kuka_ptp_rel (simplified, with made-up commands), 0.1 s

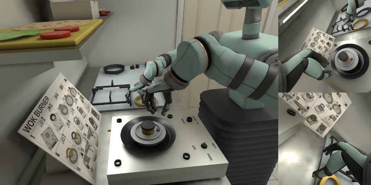R joints 69 29 -55 97 73 -122 123, 552 -45 78, 0 0 -100, 97 -26 0, 62, tips 12 2 105, 20 77 106, 5 77 106. L joints 62 86 -32 105 123 -84 26, 503 316 255, -1 0 -100, -82 58 1, 17, tips 12 -24 104, 19 -54 106, 6 -54 105. Torso joints 242. Base. Camera 586 728 537, -6 -88 -47, -99 9 -4

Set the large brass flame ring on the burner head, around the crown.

R: PTP_REL {A1 0.33, A2 -0.62, A3 -0.20, A4 -0.93, A5 -0.16, A6 0.14, A7 -0.22}
R: GRIP(63.2)
L: PTP_REL {A1 -0.45, A2 -0.07, A3 0.11, A4 -0.77, A5 0.19, A6 0.20, A7 -0.95}
L: GRIP(17.2)
SET_base({forward -12.1, left -22.4, turn_left 0.05})
